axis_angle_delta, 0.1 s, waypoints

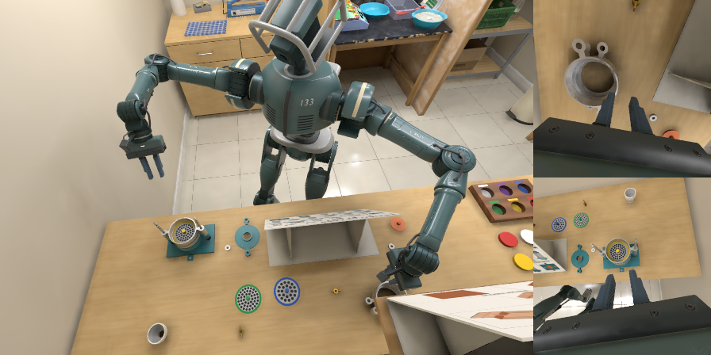R 492 -328 319, 40 29 -87, 60 -80 1, 26. L 444 483 100, -1 -2 -100, -86 -51 2, 26. Base. Camera 767 234 983, -49 -27 -83, -40 91 -6

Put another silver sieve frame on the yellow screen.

right position: 0.0 0.0 0.0; rotation: 0.49 -0.87 -0.08 0.4
left position: 0.8 0.5 -2.4; rotation: 0.84 0.25 -0.49 2.1
base: 0.0 0.0 0.0
